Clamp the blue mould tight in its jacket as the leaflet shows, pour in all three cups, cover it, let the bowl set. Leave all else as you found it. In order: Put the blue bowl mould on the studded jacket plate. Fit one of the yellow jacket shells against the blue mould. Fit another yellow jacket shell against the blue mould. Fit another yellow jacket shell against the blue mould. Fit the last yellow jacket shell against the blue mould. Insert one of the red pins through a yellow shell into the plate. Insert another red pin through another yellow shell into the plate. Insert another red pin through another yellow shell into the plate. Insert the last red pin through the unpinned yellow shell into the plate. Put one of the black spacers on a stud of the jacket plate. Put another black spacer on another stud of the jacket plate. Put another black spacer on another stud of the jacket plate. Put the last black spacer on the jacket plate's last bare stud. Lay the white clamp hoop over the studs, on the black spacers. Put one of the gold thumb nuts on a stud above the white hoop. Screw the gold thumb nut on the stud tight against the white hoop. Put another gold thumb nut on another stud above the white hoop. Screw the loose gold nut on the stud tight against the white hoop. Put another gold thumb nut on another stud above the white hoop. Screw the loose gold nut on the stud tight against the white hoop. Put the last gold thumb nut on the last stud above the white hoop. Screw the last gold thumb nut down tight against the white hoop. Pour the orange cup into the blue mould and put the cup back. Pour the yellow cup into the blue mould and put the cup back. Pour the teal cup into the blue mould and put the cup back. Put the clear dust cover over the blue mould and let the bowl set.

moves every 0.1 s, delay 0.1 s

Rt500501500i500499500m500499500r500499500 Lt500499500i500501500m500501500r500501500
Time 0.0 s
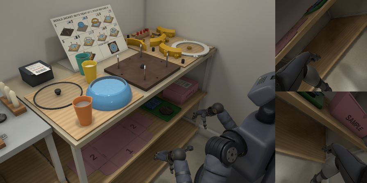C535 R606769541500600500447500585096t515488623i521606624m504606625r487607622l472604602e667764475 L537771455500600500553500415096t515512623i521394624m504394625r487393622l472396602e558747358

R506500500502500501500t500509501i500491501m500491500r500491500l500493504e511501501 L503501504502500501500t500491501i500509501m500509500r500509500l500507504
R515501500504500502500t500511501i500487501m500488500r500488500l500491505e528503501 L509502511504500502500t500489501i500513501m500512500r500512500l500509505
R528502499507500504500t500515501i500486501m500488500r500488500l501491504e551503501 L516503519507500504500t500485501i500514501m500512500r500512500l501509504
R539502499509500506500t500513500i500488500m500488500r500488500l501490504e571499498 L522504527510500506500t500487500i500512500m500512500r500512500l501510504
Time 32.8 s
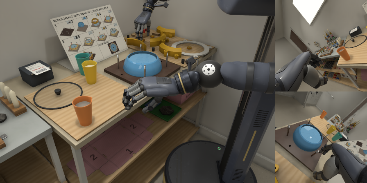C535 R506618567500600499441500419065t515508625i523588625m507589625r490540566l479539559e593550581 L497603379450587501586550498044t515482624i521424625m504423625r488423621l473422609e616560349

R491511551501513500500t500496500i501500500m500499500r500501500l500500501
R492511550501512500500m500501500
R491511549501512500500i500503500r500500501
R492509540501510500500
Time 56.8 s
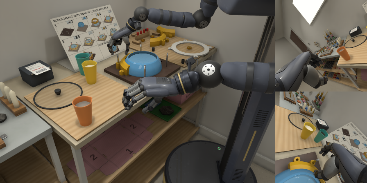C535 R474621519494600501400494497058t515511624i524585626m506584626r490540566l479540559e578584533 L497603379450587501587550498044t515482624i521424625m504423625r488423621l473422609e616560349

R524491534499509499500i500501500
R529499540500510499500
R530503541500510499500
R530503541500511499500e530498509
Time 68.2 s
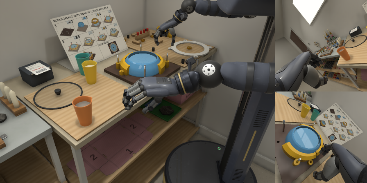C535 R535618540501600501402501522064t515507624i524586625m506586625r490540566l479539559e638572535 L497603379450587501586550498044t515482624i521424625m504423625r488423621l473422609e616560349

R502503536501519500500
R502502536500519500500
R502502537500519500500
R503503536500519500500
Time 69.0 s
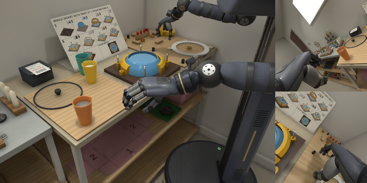C535 R537620572501600500431500572064t515507624i524586625m506586625r490540566l479539559e631579527 L497603379450587501586550498044t515482624i521424625m504423625r488423621l473422609e616560349

R503502536500519500500
R503502537501519500500
R502503537501519500500
R502503536500519500500
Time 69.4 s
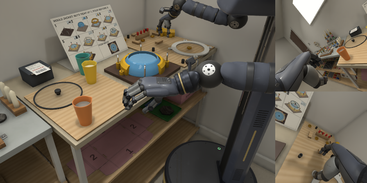C535 R539622588501600500454500589064t515507624i524586625m506586625r490540566l479539559e621583527 L497603379450587501586550498044t515482624i521424625m504423625r488423621l473422609e616560349

R503502536500519500500
R503502536501519500500
R502502536501519500500
R502502536500519500500e474500516
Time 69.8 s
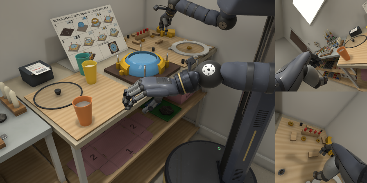C535 R540623604500600500482500598064t515507624i524586625m506586625r490540566l479539559e610585530 L497603379450587501586550498044t515482624i521424625m504423625r488423621l473422609e616560349

R503502536500518500500
R503502537500518500500
R503502537501519500500
R503502536501519499500
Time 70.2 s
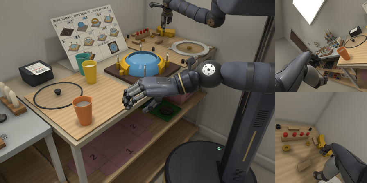C535 R541624620500600499510501600064t515507624i524586625m506586625r490540566l479539559e598585537 L497603379450587501586550498044t515482624i521424625m504423625r488423621l473422609e616560349

R502502535500519500500
R502501536500519500500
R502502536501519500500
R503502536501519500500
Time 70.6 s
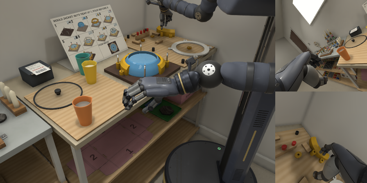C535 R542625636500600499538501592064t515507624i524586625m506586625r490540566l479539559e584580547 L497603379450587501586550498044t515482624i521424625m504423625r488423621l473422609e616560349

R503502534500518500500
R502501527500514500500
R501501519500510500500
R501501510501505500500
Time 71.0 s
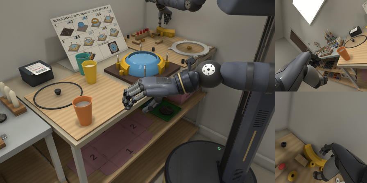C535 R543626649499600499559501581064t515507624i524586625m506586625r490540566l479539559e573570559 L497603379450587501586550498044t515482624i521424625m504423625r488423621l473422609e616560349

hold
R500500500500500500500
R500500500
hold
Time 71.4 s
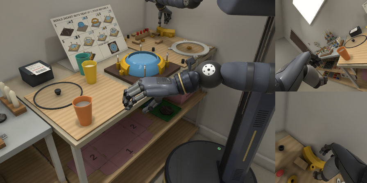C535 R544626651499600500562501579064t515507624i524586625m506586625r490540566l479539559e570567562 L497603379450587501586550498044t515482624i521424625m504423625r488423621l473422609e616560349

hold
Ri500500501m500500501
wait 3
R501509499500499500500
R502518499
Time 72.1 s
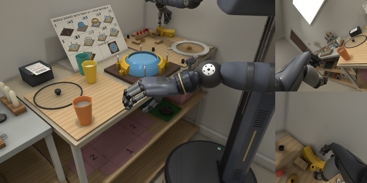C535 R544626651499600500561501579064t515507624i524586626m506586626r490540566l479539559e570567562 L497603379450587501586550498044t515482624i521424625m504423625r488423621l473422609e616560349

R502524499500499500500
R501525501t500505500i500497499m500495499
R500522500t500506500i500496499
R500515500t500506500i500495500m500495500
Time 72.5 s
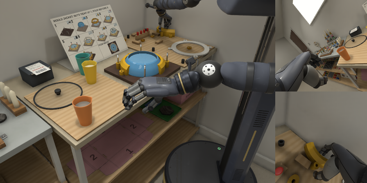C535 R544637650500600500560501580059t515509624i524584625m506583625r490540566l479539559e569565563 L497603379450587501586550498044t515482624i521424625m504423625r488423621l473422609e616560349

R500508500t500505500i500494500m500495500
Rt500504500m500495500
Rt500504500i500495500m500495500
Rt500504500i500495500m500495500
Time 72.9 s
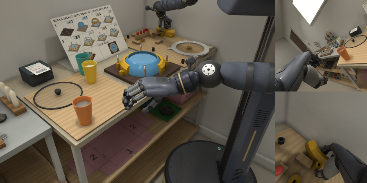C535 R544640650499600500560501580047t515515624i524578625m506577625r490540566l479539559e568563564 L497603379450587501586550498044t515482624i521424625m504423625r488423621l473422609e616560349

Rt500504500m500495500
Rt500499500i500496500m500495500
Ri500496500m500495500
Ri500501500m500495500
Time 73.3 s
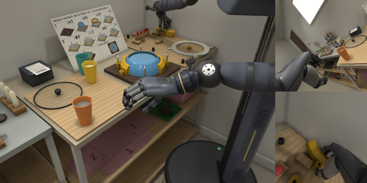C535 R544640650499600500560501580040t515517624i524573625m506571625r490540566l479539559e568563564 L497603379450587501586550498044t515482624i521424625m504423625r488423621l473422609e616560349

Rm500495500
Rt500501500i500501500m501500500
Rt501515498i499493499m500495498r500500498l500500499
Rt502528494i498486497m499489495r500500497l500500497
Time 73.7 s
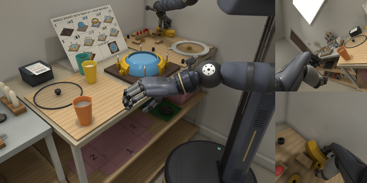C535 R544640650499600500560501580041t515515624i524573625m507568625r490540566l479539559e568563564 L497603379450587501586550498044t515482624i521424625m504423625r488423621l473422609e616560349

Rt503536489i498482496m499483493l501500497
Rm499483493r500500497
Rt503534489i499482496m499482493r500500497l501501498
Rl501501498
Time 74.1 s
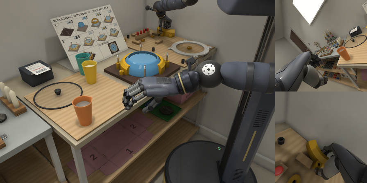C535 R544640650499600500560501580034t515520624i523570625m506567625r490540563l479539556e568563564 L497603379450587501586550498044t515482624i521424625m504423625r488423621l473422609e616560349

Rr500500497l500500498
Rt503535488l500500498e504498503
Rt502528492i499487496m500487495r500500497l500500498e507497506
Rt501525494i499489497m500488496r500501497l500501498e508497507
